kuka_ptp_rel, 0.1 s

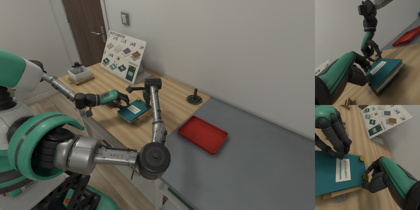R joints 69 69 -46 107 86 -67 -6, 546 -259 64, 2 1 -100, 78 63 2, 15, tips 14 26 125, 15 68 125, 6 44 74, -10 40 66, -22 39 60. L joints 104 23 -105 120 -2 -54 98, 480 -161 69, 49 -45 -75, -55 50 -66, 11, tips 15 -34 124, 24 -61 125, 6 -60 125, -10 -40 66, -22 -39 60. Torso joints 168. Base. Camera -67 -630 638, 69 35 -63, 44 -90 -1

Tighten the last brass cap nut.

R: GRIP(12.8)
R: SET_thumb({thumb_x -0.2, thumb_y 3.0, thumb_z 0.0})
R: SET_index({index_x -0.1, index_y -1.2, index_z 0.2})
L: GRIP(36.7)
